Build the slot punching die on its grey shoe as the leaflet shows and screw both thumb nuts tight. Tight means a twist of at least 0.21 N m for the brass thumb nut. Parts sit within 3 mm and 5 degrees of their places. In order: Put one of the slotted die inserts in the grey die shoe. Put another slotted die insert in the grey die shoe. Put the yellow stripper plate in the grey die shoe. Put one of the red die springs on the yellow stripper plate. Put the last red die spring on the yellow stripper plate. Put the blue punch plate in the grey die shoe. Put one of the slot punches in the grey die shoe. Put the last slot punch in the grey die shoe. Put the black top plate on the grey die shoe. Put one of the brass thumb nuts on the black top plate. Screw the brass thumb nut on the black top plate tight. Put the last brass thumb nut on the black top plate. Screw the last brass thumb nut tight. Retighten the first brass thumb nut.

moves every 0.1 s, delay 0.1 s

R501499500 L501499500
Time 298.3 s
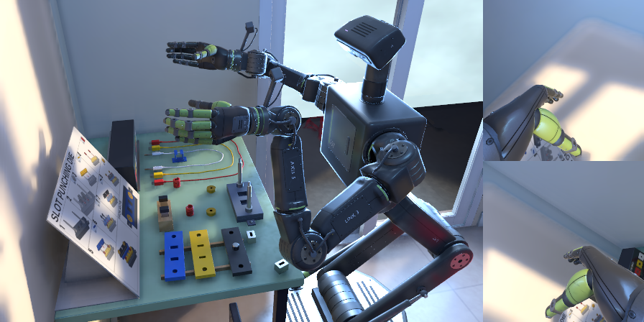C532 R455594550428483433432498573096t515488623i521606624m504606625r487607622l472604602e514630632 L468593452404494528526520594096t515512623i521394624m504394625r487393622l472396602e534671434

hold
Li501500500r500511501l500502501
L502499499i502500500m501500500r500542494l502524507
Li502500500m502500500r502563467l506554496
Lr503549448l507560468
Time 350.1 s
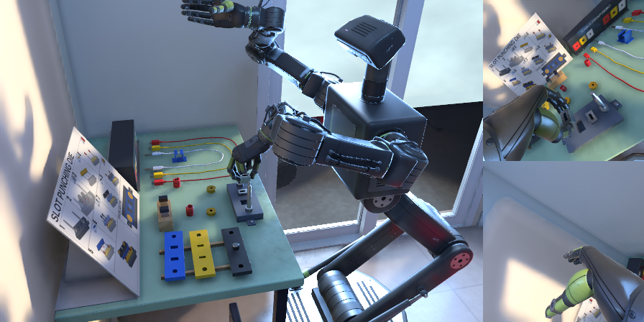C532 R468564553428483433432498573096t515488623i521606624m504606625r487607622l472604602e514614628 L500674514497600498599503511025t515474624i524434626m506434625r490458556l478459551e529608443

L501489497500539499500e517511463
L501493498500539499500e515514467
L501495498500538499500
L502496498501538499500
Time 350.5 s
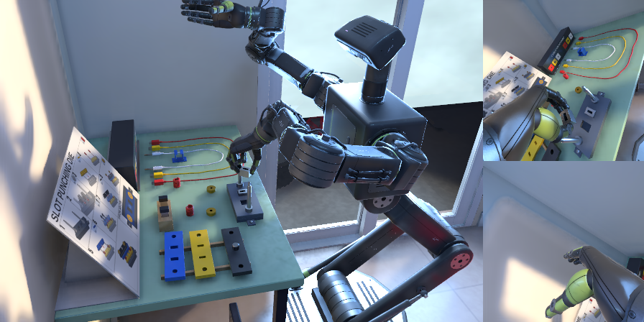C532 R468564553428483433432498573096t515488623i521606624m504606625r487607622l472604602e514615628 L500669513498600498590501456025t515474624i524434626m506434625r490458556l478459551e536611428

L502496498501539500500
L501497498500538500500
L501498498500538500500
L501499499500539499500
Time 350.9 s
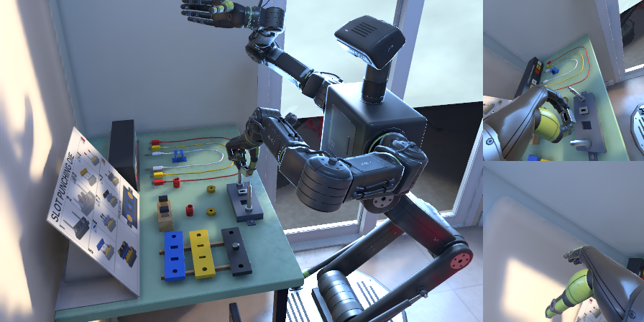C532 R468564553428483433432498573096t515488623i521606624m504606625r487607622l472604602e514615628 L500668513499600499552499415025t515474624i524434626m506434625r490458556l478459551e538619421

L501500499500539499500
L501500499500539500500
L501500499501539500500e483516520
L502500499501539500500
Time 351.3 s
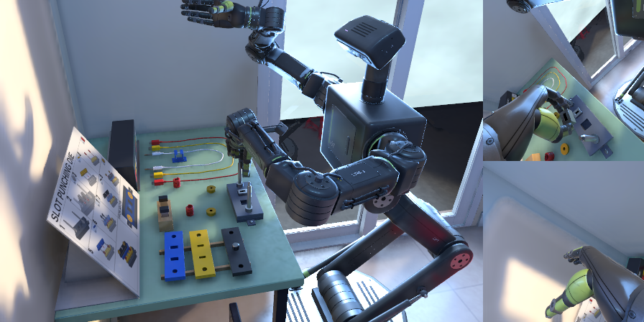C532 R468564553428483433432498573096t515488623i521606624m504606625r487607622l472604602e514614628 L500668512500600499497499400025t515474624i524434626m506434625r490458556l478459551e533630424

L502501499500538500500
L501502499500539500500
L501503499500539500500e483504533
L501505499500539500500
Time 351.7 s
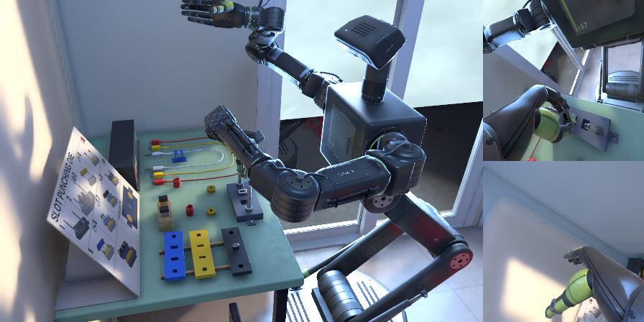C532 R468564553428483433432498573096t515488623i521606624m504606625r487607622l472604602e514614628 L501668512500600500443500418025t515474624i524434626m506434625r490458556l478459551e526635435

L501508499500537500500
L502515499500536500500e490499529
L502522499500533500500e492496526
L501529499500520500500e495505516
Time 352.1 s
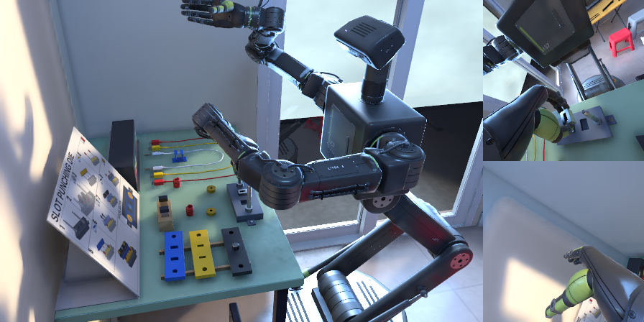C532 R468563553428483433432498573096t515488623i521606624m504606625r487607622l472604602e514614628 L501673512501600500408501460025t515474624i524434626m506434625r490458556l478459551e520636448

L501534499500507500500e499515504
L501530498500501501500
L501521499
L501512500
